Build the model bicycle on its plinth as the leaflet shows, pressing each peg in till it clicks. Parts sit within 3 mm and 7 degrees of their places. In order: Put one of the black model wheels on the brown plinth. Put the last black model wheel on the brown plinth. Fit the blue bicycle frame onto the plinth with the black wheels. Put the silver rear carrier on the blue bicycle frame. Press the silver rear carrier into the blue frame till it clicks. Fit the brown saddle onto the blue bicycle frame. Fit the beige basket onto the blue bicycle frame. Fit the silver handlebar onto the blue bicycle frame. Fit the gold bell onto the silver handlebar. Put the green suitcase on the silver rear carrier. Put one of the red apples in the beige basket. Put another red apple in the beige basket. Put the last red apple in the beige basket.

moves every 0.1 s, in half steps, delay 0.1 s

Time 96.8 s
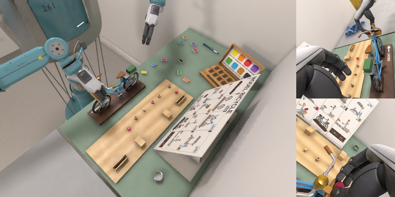C557 R459642350507599508574500433012t515532625i524559625m507559625e375598322 L505624416482597486506515599046t515483624i524423625m507423626e506582517

R504480498500498500500t500495500i500507500m500508501
R509464493500496500500t500490500i500511500m500513501
R524472483498486500500i500511500
R541492473498476500500
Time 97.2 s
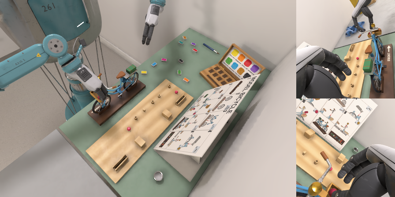C557 R460638349507599508576500435028t515525625i524568625m507569625e376597321 L505624416482597486506515599046t515483624i524423625m507423626e506582517

R547510470496470500500
R545522470496466500500e511482493
R539528475496464500500
R537530475496464499500
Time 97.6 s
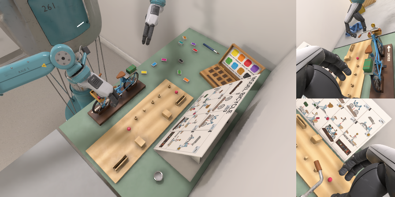C557 R469641343504600507589500454037t515521625i524573625m507573626e378593320 L505624416482597486506515599046t515483624i524423625m507423626e506582517

R534532480496464499500
R530532480496464500500
R528534482498466500500
R528534482498466500500
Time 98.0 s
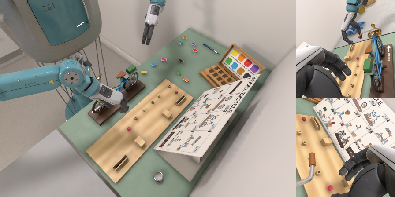C557 R476647338502600505598499479037t515521625i524573625m507573626e382592319 L505624416482597486506515599046t515483624i524423625m507423626e506582517

R526536483496464500500
R526538483496464499500
R526542483496464499500
R524548483496466500500
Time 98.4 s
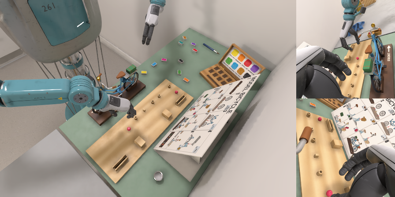C557 R482656335501600503600499505037t515521625i524573625m507573626e387591321 L505624416482597486506515599046t515483624i524423625m507423626e506582517

R524556483496466500500
R520562485496468500500
R515556490496478499500
R507546495
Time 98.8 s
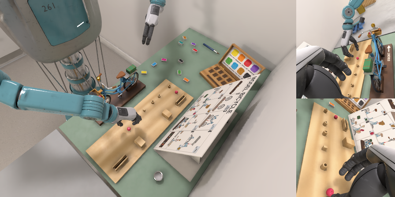C557 R487668331500600501596500528037t515521625i524573625m507573626e397594326 L505624416482597486506515599046t515483624i524423625m507423626e506582517

R502526498
hold
hold
R498500500500498500500
hold
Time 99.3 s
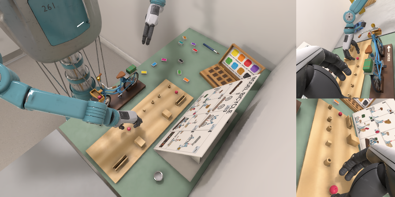C557 R487672331500600500595500530037t515521625i524573625m507573626e399597330 L505624416482597486506515599046t515483624i524423625m507423626e506582517

R500502500
hold
hold
R500510500t500507500i500495500m500494500
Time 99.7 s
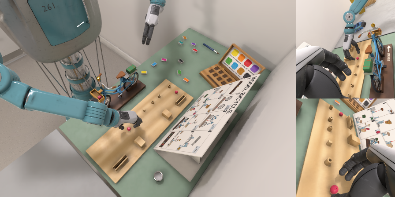C557 R487672331500600500595500531037t515521625i524573625m507573626e399598330 L505624416482597486506515599046t515483624i524423625m507423626e506582517

R500520498t500513500i500489500m500488500
R500526500t500513500i500489500m500487500
R500524500t500502499i500494500m500498499
R500516500498502500500t500505499i499498500m500497499
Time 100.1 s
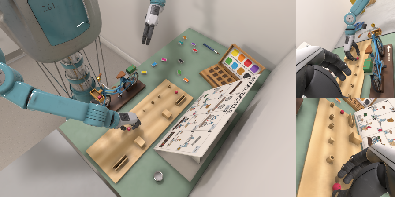C557 R487676331500600500595500531018t515531625i524564625m507563626e401599332 L505624416482597486506515599046t515483624i524423625m507423626e506582517

Rt500502500i500498500m500497500
Rt500501500i500499500m500499500
Rt500504499i500497499m499498499
Rt500506498i499497499m499498498
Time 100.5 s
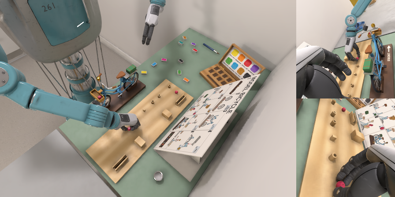C557 R487678331500600499595500530012t515533624i524561625m507561626e401600333 L505624416482597486506515599046t515483624i524423625m507423626e506582517

Rt500502499i499498499m500498499
Rt500502500m500498500
Rt500503499i500498500m500497500
Rt500505499
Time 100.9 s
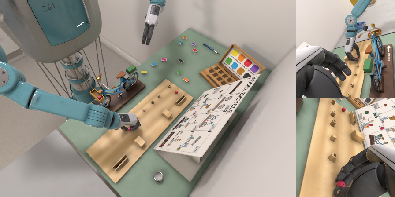C557 R487678331500600499595500530011t515534624i523559624m506561625e401600333 L505624416482597486506515599046t515483624i524423625m507423626e506582517

Rm500497499
Rt500506498i500497499m500496498
hold
hold
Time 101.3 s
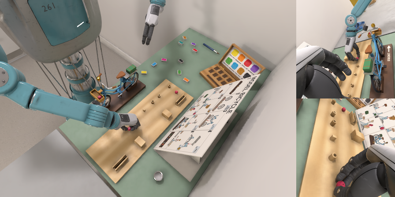C557 R487678331500600499595500530009t515535624i524559625m506560625e401600333 L505624416482597486506515599046t515483624i524423625m507423626e506582517

R502478498500496500500t500505499e501482488
R504452498500492500500i499498500m500497499
R502432498500482500500
R494424503502472502500t500505499
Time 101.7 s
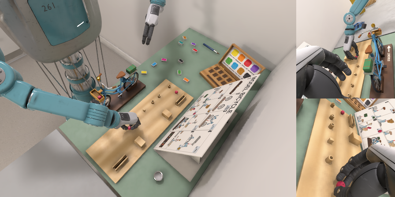C557 R488673330500600499594500533009t515535624i524558625m506560625e401597330 L505624416482597486506515599046t515483624i524423625m507423626e506582517

R489424507500466502500
R484432514500464502500
R478440517500462502500
R476444517502462502500
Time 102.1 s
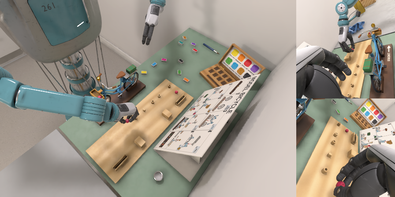C557 R486658332500600499584501554009t515535624i523558625m506560625e399591325 L505624416482597486506515599046t515483624i524423625m507423626e506582517

R474452519502462502500
R474454519500462500500
R472456522500464502500e497476488
R470458522500464502500e501476490
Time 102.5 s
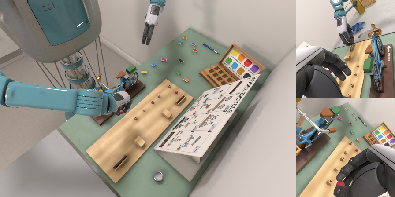C557 R480646336500600499566501575009t515535624i523558625m506560625e397587323 L505624416482597486506515599046t515483624i524423625m507423626e506582517

R470462522502464502500e501480492
R470462522502462502500
R468464522500462502500
R469464524500464502500
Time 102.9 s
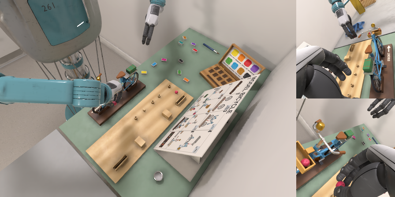C557 R474638341499600499543501590009t515535624i523558625m506560625e397582321 L505624416482597486506515599046t515483624i524423625m507423626e506582517

R467466524500464502500
R465468527500464502500t499504499
R463468529500464502500
R459470529500464502500t500505498
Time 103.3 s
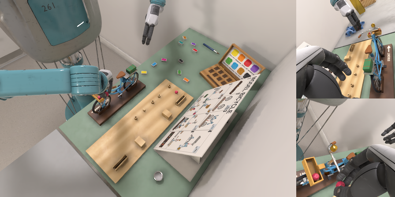C557 R467631346499600498518502598009t515535624i523558625m506560625e396579319 L505624416482597486506515599046t515483624i524423625m507423626e506582517

R456474532500462502500
R452480536500464502500
R454494536502468502500e491496495
R459514529502472502500
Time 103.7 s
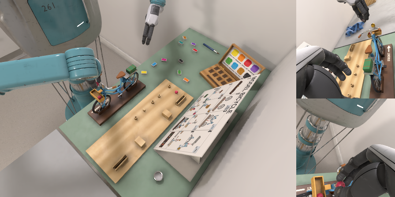C557 R457625353499600498491502600009t515535624i523558625m506560625e395578318 L505624416482597486506515599046t515483624i524423625m507423626e506582517

R476542517500474502500t500504499
R491566507500478502500t500502499i500499499m500498499
R502566500500486502500
R505550495
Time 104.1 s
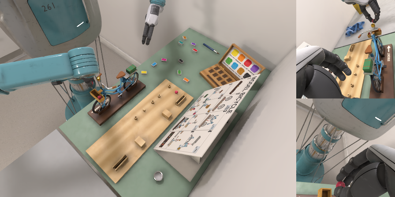C557 R451633357498600498472501596009t515534624i523558625m506560625e395581319 L505624416482597486506515599046t515483624i524423625m507423626e506582517

R504528498t500503500i500499500
hold
hold
hold
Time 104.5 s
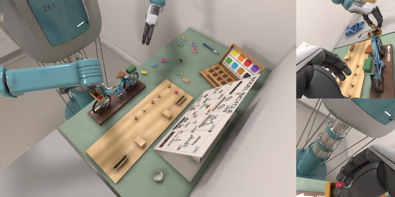C557 R452640356498600498469501595010t515534624i524558625m506560625e396584321 L505624416482597486506515599046t515483624i524423625m507423626e506582517

Rt500505499
R500502498t500503499m500498500
R500508498
R498512498
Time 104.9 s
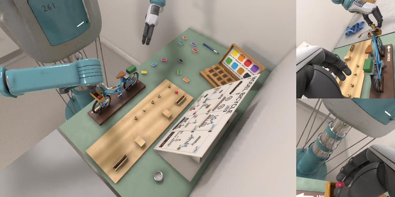C557 R452640356498600498469501595009t515534624i524558625m506560625e396584321 L505624416482597486506515599046t515483624i524423625m507423626e506582517

R498512498
R500510498
Rt500502500
R500502502
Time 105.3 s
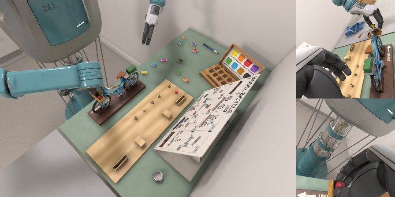C557 R452642356498600498469501595010t515534624i524558625m506560626e396585321 L505624416482597486506515599046t515483624i524423625m507423626e506582517

hold
hold
Rm500499499 L514518486t500497500i500502500m500503500
R500502500t500501500i500499500m500499500 L533538472501502496500t500498500i500501500m500501499
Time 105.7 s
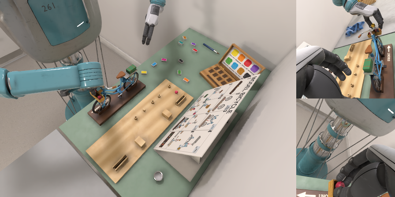C557 R452642356498600498469501595010t515534625i524558625m506559626e396585321 L505624416482597486506515599046t515483624i524423625m507423626e506582517

Rt500499500i500501500m500501500 L547556458503504490500t500493500i499503500m500504499
Rt500498500i500502500m500501500 L556566451504506487500t500497500i500503500m500503500
Rt500497500i500503500m500503500 L560572446506506483500t500496500i500502500m500503500
R500498500t500497500i500503500m500503500 L562572444506506481500t500501500m500501500
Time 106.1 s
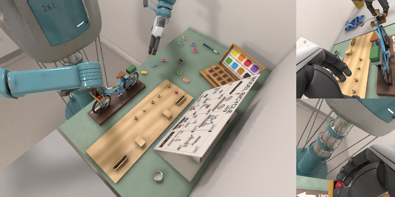C557 R452642356498600498469501595012t515533625i524559625m506560625e396585321 L514635408487598488510513599038t515479624i524426625m507426625e508593506

R500482498500502500500t500494500i500506500m500507500 L562572444507506479500t500497500i500501500m500501500
R498466496502506500500t500490500i500511500m500511500 L562574446507508479500t500501500m500500501
R493464493502516500500t500487499i500515500m500514500e478480485 L562574446506506481500
R488474487504526501500m500510500 L562574446506506481500
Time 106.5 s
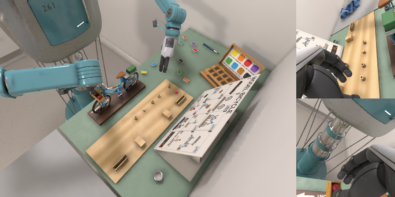C557 R452639356498600498471501596024t515527625i524565625m506567625e395584321 L528651396499600494516506598035t515477624i524427625m507428625e509601489

R486480486506534501500t501494500 L560574446504506483500
R486486486506536501500 L556572451502504486500m500500499
R486486486506536499500 L544560464
R486488486506536499500 L530544478501500494500
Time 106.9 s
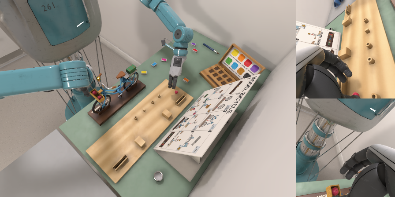C557 R449634353497600502494498600045t515517624i524577625m506577625e386582317 L541666385509600497521501598037t515479624i524427625m507427626e507605469

R486490486504536501500 L515524488
R488492487504536501500 L505508495
R488492487506534501500
R486492488506534501500
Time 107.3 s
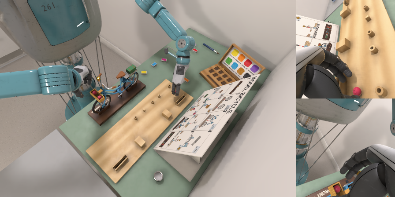C557 R446632350498600506520494598045t515517625i524577625m506577625e376582315 L544673382512599497521500598037t515479624i524427625m507427625e506605460

R486492486506536499500e451488494
R488494485506536499500
R488494487506536501500
R488494487504536501500
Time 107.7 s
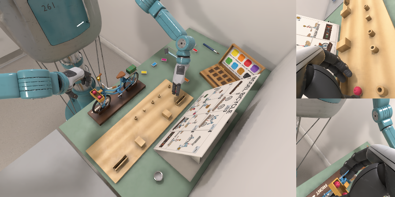C557 R444630348500599511545490589045t515517625i524577625m506577625e366580313 L545672382512599497521500598037t515479624i524427625m507427625e506605461

R488494487504536500500
R486496488506536499500
R486496488506534501500
R486496488506534501500
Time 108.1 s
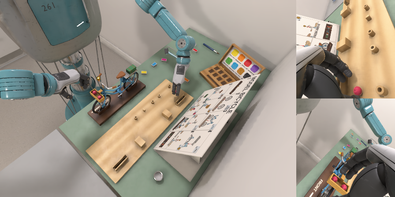C557 R441629345503599514567488573045t515517625i524577625m506577625e355578314 L545672382512599497521500598037t515479624i524427625m507427625e506605461

R486494488506536501500
R486494486504536500500
R486494486504536500500
R484494486506536501500
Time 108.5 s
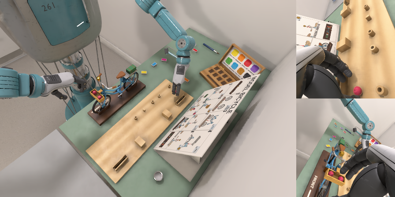C557 R439628342506598517584486553045t515517625i524577625m506577625e346576315 L545672382512599497521500598037t515479624i524427625m507427625e506605461

R484494484506536501500
R484494484504536501500
R482492484504534500500
R480490482504532500500
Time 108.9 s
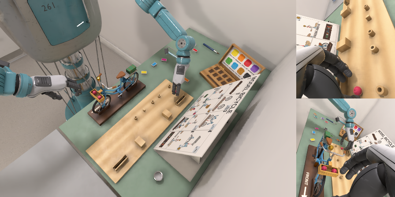C557 R435627339510598518595485528045t515517625i524577625m506577625e338572317 L545672382512599497521500598037t515479624i524427625m507427625e506605461

R479490480504524501500
R481490480502514502500
R488494487502506500500
hold
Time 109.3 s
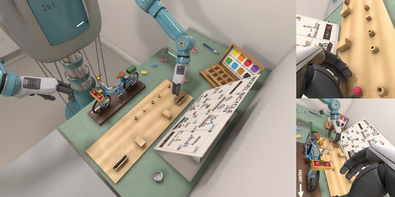C557 R431624335513597519598485510045t515517625i524577625m506577625e331568320 L545672382512599497521500598037t515479624i524427625m507427625e506605461

R500500500500500500500
hold
hold
L502510500t500495500i500505500m500505500
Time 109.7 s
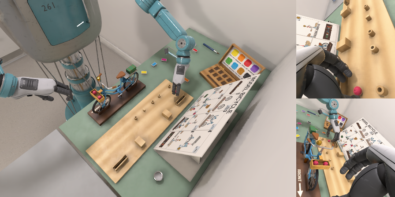C557 R431624335514597519598485509045t515517625i524577625m506577625e330568320 L545672382512599497521500598037t515479624i524427625m507427625e506605461

L504522500t500489500i500510500m500510500
L504526500t500489500i500511500m500511500
L504524500
L502514500t500497499i500501499m500501499
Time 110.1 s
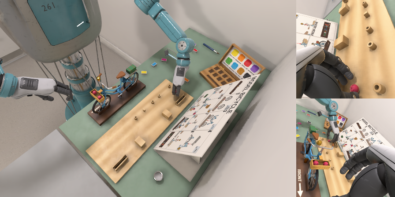C557 R431624335514597519598485509045t515517625i524577625m506577625e330568320 L545676382512599497521500598020t515471624i524436625m507436625e505605458

Lt500501500i500501500m500501500
Lt500497500i500503500m500503500
Lt500498501i500503501
Lt500499500i500501500m500500501
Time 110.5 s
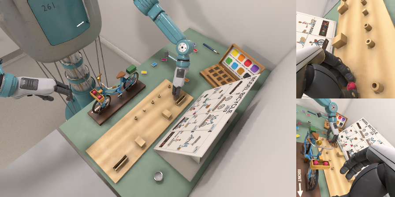C557 R431624335514597519598485509045t515517625i524577625m506577625e330568320 L546678382512599497521500598014t515468624i524439625m507439625e504605456

Lt500497499i500501500m500501500
L500502502t501493498i499503499m499502499
Lt501491497i499504498m499504498
hold
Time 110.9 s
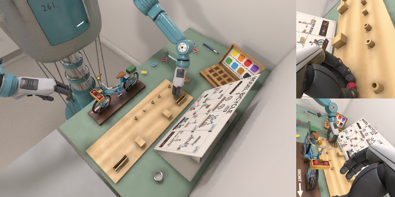C557 R431624335514597519598485509045t515517625i524577625m506577625e330568320 L546678382512599497521500598011t515466624i524440625m507440625e504605456

Lt500493498i499504499m500504499
Lt500496499m500503499
hold
Lt500495499
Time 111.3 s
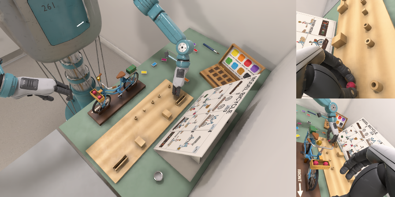C557 R431624335514597519598485509045t515517625i524577625m506577625e330568320 L546678382512599497521500598009t515465624i523440625m506441625e504605456

L498490498t500495499i500503499
L492470497500498500500m500502500
L475450491500494500500t500496499i500502499
L450440484500490500500
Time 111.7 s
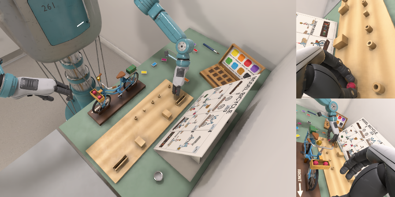C557 R431624335514597519598485509045t515517625i524577625m506577625e330568320 L545675382512599497520500598009t515465624i524441625m506441625e505605459

L429436479500486502500e512498547
L420436474500482502500t501494499i499503500m500503499
L418436472500480502500t501494498i499504499
L416436472498478502500
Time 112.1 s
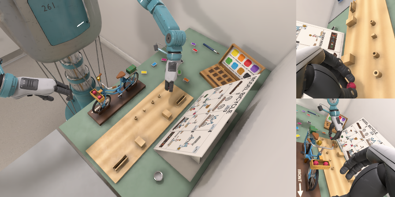C557 R431624335514597519598485509045t515517625i524577625m506577625e330568320 L532662378512599499511500599009t515465624i524441625m506441625e507605468

L414438470498476502500
L414440470500474500500
L414442470500472500500
L412444471500472502500
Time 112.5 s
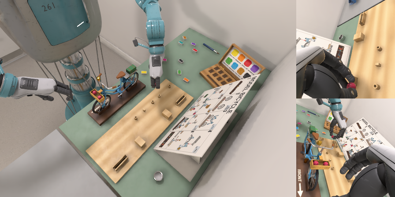C557 R431624335514597519598485509045t515517625i524577625m506577625e330568320 L514649372512599501493500600009t515465624i524441625m506441625e505608467

L410446471500474502500
L412448471500474500500
L409450469502474500500
L407452469502474500500
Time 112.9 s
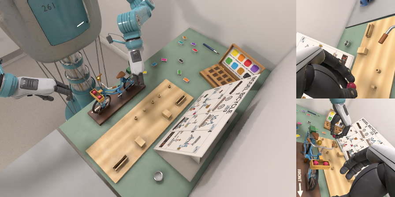C557 R431624335513597519598485509045t515517625i524577625m506577625e330568320 L495637366512599503473500596009t515465624i524441625m506441625e499611455

L406458469500476500500
L404464470500478500500
L402474470500480500500e440490423
L399488468500482500500e453476427
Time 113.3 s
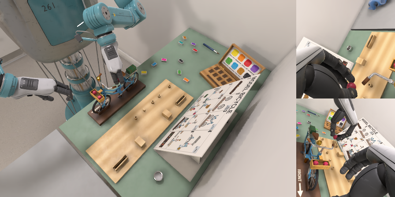C557 R431624335513597519598485509045t515517625i524577625m506577625e330568320 L475628359511599505456500590009t515465624i524441625m506441625e488611438

L414516474502486500500e471470443
L438546484502490500500e486480469
L465562490500494500500e499490490
L486558498e510494501
